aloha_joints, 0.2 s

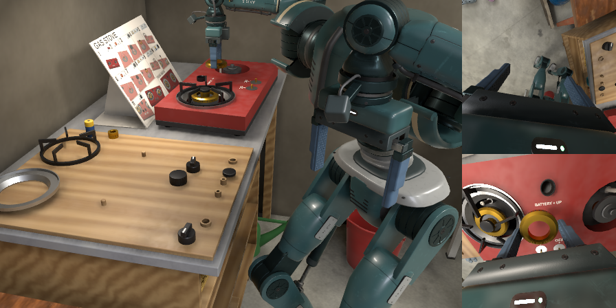R joints 86 135 -82 100 -86 95 2, 80 -647 158, 0 0 -100, -59 -80 0, 73. L joints 119 70 -89 127 -64 106 -107, 315 272 269, 0 0 -100, 22 -98 0, 110. Torso joints 348. Base. Camera 699 643 586, -41 -78 -48, -89 46 0
[2.082, 1.218, -1.555, 2.210, -1.118, 1.851, -1.865, 1.00, 1.503, 2.358, -1.431, 1.749, -1.504, 1.655, 0.033, 0.66, 0.348, 0.000, 0.000, 0.000]

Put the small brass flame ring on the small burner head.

[2.078, 1.220, -1.558, 2.213, -1.124, 1.846, -1.866, 1.00, 1.503, 2.361, -1.451, 1.567, -1.526, 1.643, -0.155, 0.57, 0.350, 0.000, 0.000, 0.000]
